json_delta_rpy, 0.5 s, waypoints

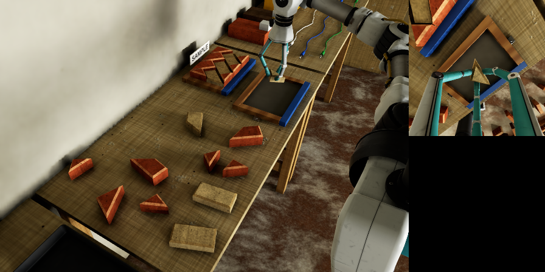R 524 -586 95, 0 0 -100, -93 -37 0, 27, tips 0 -19 199, 18 11 201, -17 10 201. Base. Camera 110 427 774, 43 -59 -69, -81 -59 0

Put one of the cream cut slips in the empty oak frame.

{"arm": {"position": {"x": -41.5, "y": -95.5, "z": -25.4}, "rotation": {"roll": -0.6, "pitch": 0.0, "yaw": 13.6}, "grip": 0.07, "thumb": {"thumb_x": 0.0, "thumb_y": 15.3, "thumb_z": -4.9}, "index": {"index_x": -16.1, "index_y": -11.7, "index_z": -6.0}, "middle": {"middle_x": 15.2, "middle_y": -10.6, "middle_z": -5.0}}, "base": {"forward": 0.0, "left": -0.1, "turn_left": 0.0}}
